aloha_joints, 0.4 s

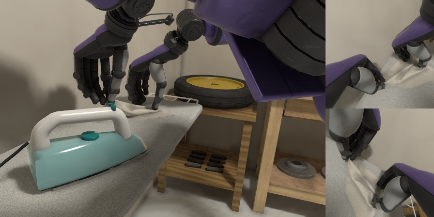R joints 94 -4 -93 74 62 -61 51, 784 272 906, 0 0 -100, 81 58 0, 56, tips 26 40 218, 36 123 219, 7 123 219, -22 124 213, -48 128 191. L joints -41 120 43 129 63 -68 92, 681 444 971, -1 -1 -100, -94 -34 1, 0, tips 26 -72 218, 37 -94 221, 6 -88 220, -22 -88 213, -48 -92 191. Torso joints 402. Camera -170 672 1215, 85 -42 -30, -43 -90 5
[-0.712, 2.095, 0.744, 2.248, 1.106, -1.191, 1.598, 0.00, 0.026, -0.072, 0.218, 0.037, -0.094, 0.221, 0.006, -0.088, 0.220, -0.022, -0.088, 0.213, -0.048, -0.092, 0.191, 1.648, -0.073, -1.628, 1.300, 1.089, -1.064, 0.893, 0.34, 0.026, 0.040, 0.218, 0.036, 0.123, 0.219, 0.007, 0.123, 0.219, -0.022, 0.124, 0.213, -0.048, 0.128, 0.191, 0.402]

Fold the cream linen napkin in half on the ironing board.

[-0.712, 2.095, 0.744, 2.247, 1.106, -1.191, 1.597, 0.00, 0.029, -0.101, 0.207, 0.035, -0.076, 0.213, 0.007, -0.080, 0.216, -0.022, -0.089, 0.213, -0.048, -0.092, 0.191, 1.646, -0.072, -1.631, 1.304, 1.082, -1.061, 0.899, 0.25, 0.026, 0.048, 0.218, 0.036, 0.115, 0.220, 0.007, 0.116, 0.219, -0.022, 0.117, 0.213, -0.048, 0.120, 0.191, 0.402]
